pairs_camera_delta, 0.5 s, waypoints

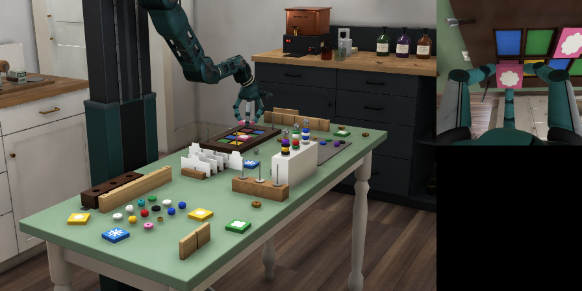R 120 -102 2256, -5 94 34, -90 10 -41, 55, tips 0 -35 152, 32 18 151, -30 18 152. Base. Camera 644, -2 -95 -30

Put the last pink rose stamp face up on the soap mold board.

position x=-3 y=+7 z=+5 rotation rx=+0.1 ry=-0.7 rz=-0.2 grip=-15 thumb thumb_x=+0 thumb_y=+8 thumb_z=-2 index index_x=-9 index_y=-10 index_z=-3 middle middle_x=+6 middle_y=-3 middle_z=-1 | base forward=+0 left=+0 turn_left=+0.0
